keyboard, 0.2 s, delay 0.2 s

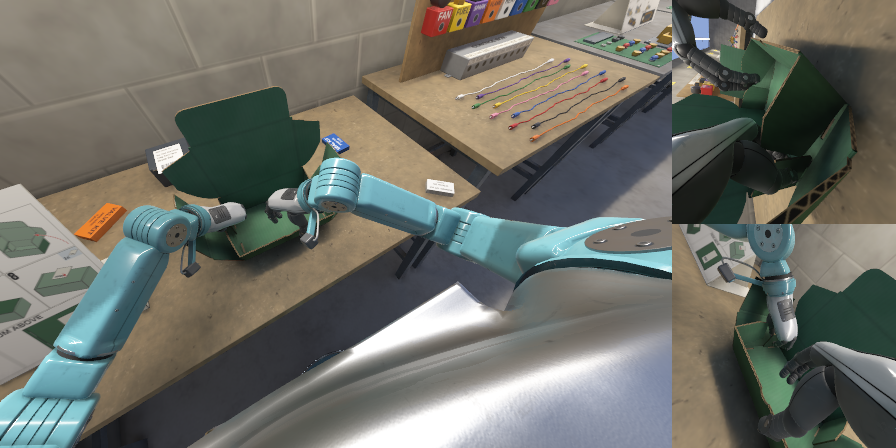R -112 443 297, -9 99 6, -86 -10 50, 60, tips 15 9 125, 21 84 125, 4 84 125. L -280 488 338, -39 81 43, -80 -6 -60, 0, tips 16 -40 124, 20 -52 125, 4 -54 125. Base. Head -28 56. Camera 522, 0 83 56, 100 0 0

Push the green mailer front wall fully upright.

R> a4 w7 x1 thumb -1 1 0 L> s1 i3 j1
